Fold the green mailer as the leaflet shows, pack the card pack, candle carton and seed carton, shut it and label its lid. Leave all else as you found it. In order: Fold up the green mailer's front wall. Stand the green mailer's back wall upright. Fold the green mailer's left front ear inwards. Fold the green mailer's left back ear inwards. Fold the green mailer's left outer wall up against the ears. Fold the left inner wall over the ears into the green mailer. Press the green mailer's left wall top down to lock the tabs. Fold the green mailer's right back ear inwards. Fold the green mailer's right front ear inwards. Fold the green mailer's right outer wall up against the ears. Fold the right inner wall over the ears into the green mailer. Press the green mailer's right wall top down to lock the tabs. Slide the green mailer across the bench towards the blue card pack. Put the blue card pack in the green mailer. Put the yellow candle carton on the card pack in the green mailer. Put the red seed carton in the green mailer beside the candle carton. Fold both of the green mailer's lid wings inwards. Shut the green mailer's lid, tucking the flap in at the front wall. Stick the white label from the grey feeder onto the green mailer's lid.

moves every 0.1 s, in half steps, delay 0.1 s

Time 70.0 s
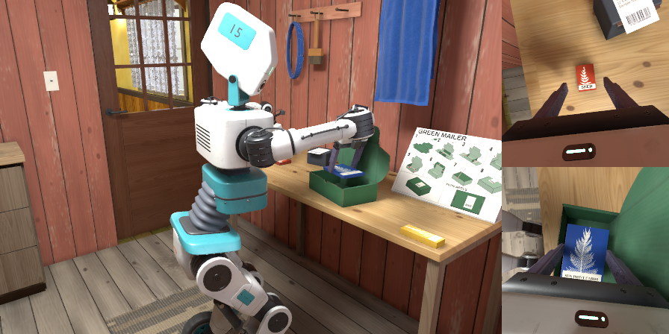C517 R594624634487594532593500538102e581558541 L539636753529594519553500415089e449567715

hold
hold
R500524500
R502550501
R502570501
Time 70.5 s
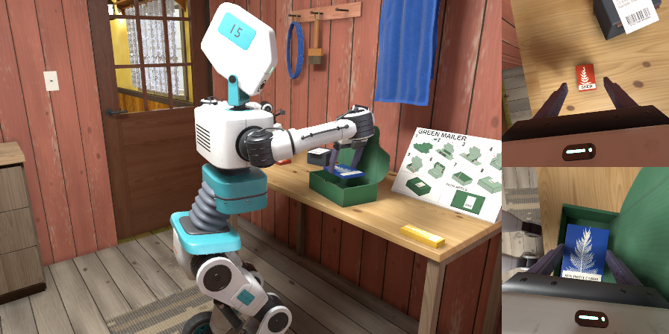C517 R595628634487594532593500537102e582561541 L539635753529594519553500415089e449567715

R499572502
R498570499
R500562500
R500548500
